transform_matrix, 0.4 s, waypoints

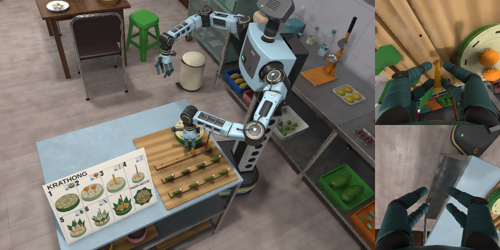R 517 -262 952, 5 17 -98, -59 80 11, 36, tips 19 -26 131, 19 26 131, -19 26 131, -19 -26 131. L 446 272 917, -13 3 -99, -22 -98 0, 20, tips 19 18 131, 19 -18 131, -19 -13 129, -19 13 129. Base. Camera 749 1115 2076, -20 -63 -75, -98 18 11
right matrix: -0.807 -0.589 0.046 0.517 -0.575 0.800 0.168 -0.262 -0.136 0.109 -0.985 0.952; gripper: 0.036; thumb: 0.019 -0.026 0.131; index: 0.019 0.026 0.131; middle: -0.019 0.026 0.131; ring: -0.019 -0.026 0.131
left matrix: 0.967 -0.217 -0.132 0.446 -0.215 -0.976 0.030 0.272 -0.135 0.000 -0.991 0.917; gripper: 0.020; thumb: 0.019 0.018 0.131; index: 0.019 -0.018 0.131; middle: -0.019 -0.013 0.129; ring: -0.019 0.013 0.129
base: 0.000 0.000 0.000

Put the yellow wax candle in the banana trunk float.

right matrix: -0.806 -0.589 0.046 0.516 -0.575 0.800 0.168 -0.262 -0.136 0.109 -0.985 0.952; middle: -0.019 0.025 0.131; ring: -0.019 -0.025 0.131
left matrix: 0.951 -0.295 -0.089 0.445 -0.296 -0.955 -0.001 0.233 -0.084 0.027 -0.996 0.983; middle: -0.019 0.000 0.124; ring: -0.019 0.001 0.124
